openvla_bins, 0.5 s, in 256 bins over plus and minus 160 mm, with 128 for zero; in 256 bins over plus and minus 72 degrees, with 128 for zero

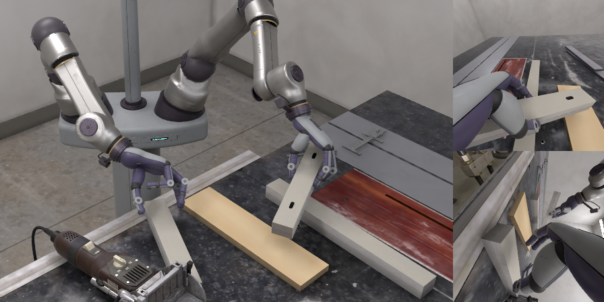R -156 128 1596, 26 90 -34, 94 -16 30, 80, tips 16 3 137, 27 100 138, 6 99 138, -11 31 88. L 193 65 1636, -27 96 10, -92 -29 27, 44, tips 17 -20 137, 25 -80 138, 5 -81 138, -14 -81 134. Camera 1934, 4 -83 -55

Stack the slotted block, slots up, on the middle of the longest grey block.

128 128 128 128 128 128 194 128 128 128 128 128 128 128 128 128 128 128 128 148 145 117 118 97 100 70 128 128 128 128 128 128 128 128 128 128 128 128
